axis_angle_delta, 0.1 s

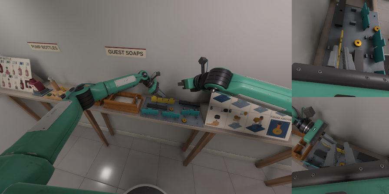R 636 -165 1043, 75 35 -57, 42 -91 0, 18. L 705 -81 895, -10 -77 -64, -99 13 0, 12. Base. Camera 141 5 1350, 76 6 -65, 8 -100 0

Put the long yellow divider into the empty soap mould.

right position: 0.0 0.1 0.0
left position: -0.1 0.0 -0.5; rotation: 0.08 0.03 -1.00 0.7
base: 0.0 0.0 0.0
